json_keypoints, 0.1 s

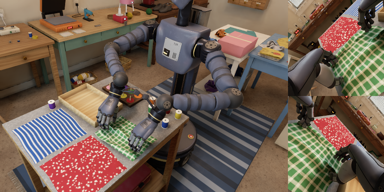R 661 86 817, 5 1 -100, 95 30 5, 46, tips 15 16 124, 21 77 125, 4 78 125, -13 78 122, -27 80 109. L 644 262 817, 4 -1 -100, -99 13 -4, 46, tips 15 -16 124, 21 -77 125, 4 -78 125, -13 -78 122, -28 -80 109. Base. Camera 1101 669 1525, -61 -53 -59, -69 72 7
{"right": {"points": [655.4, 84.3, 936.5, 629.5, 75.8, 815.0, 692.5, 95.8, 818.2], "thumb": [14.6, 16.4, 124.1], "index": [20.8, 77.4, 125.2], "middle": [4.2, 77.7, 125.2], "ring": [-12.7, 78.1, 121.7], "little": [-27.0, 80.0, 109.5]}, "left": {"points": [639.2, 263.6, 937.0, 611.5, 266.3, 815.6, 677.2, 257.7, 818.6], "thumb": [14.9, -16.1, 124.2], "index": [21.2, -77.3, 125.2], "middle": [3.6, -77.6, 125.3], "ring": [-12.6, -77.9, 121.8], "little": [-27.6, -80.2, 109.1]}, "base": [0.0, 0.0, 0.000]}

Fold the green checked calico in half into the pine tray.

{"right": {"points": [658.6, 85.1, 936.4, 626.5, 74.8, 815.3, 697.9, 97.6, 817.7], "thumb": [14.6, 10.4, 124.1], "index": [20.8, 82.4, 125.2], "middle": [4.2, 82.7, 125.2], "ring": [-12.7, 83.1, 121.7], "little": [-27.0, 85.0, 109.5]}, "left": {"points": [641.0, 261.7, 937.0, 607.4, 266.1, 816.0, 681.3, 256.4, 818.1], "thumb": [14.9, -11.1, 124.2], "index": [21.2, -82.3, 125.2], "middle": [3.6, -82.6, 125.3], "ring": [-12.6, -82.9, 121.8], "little": [-27.6, -85.2, 109.1]}}
